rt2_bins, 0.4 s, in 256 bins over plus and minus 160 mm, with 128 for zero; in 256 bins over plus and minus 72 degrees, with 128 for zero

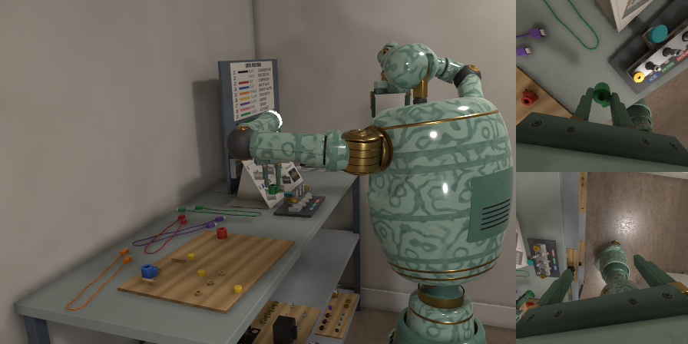R 408 -236 332, 0 0 -100, -57 -82 0, 110. L 510 231 136, 0 -1 -100, -33 -95 0, 31. Base. Camera -746 1047 537, 83 -50 -23, -53 -85 -6

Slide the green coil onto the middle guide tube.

0 128 128 128 128 128 128 0 151 61 139 128 129 147 254 128 128 128
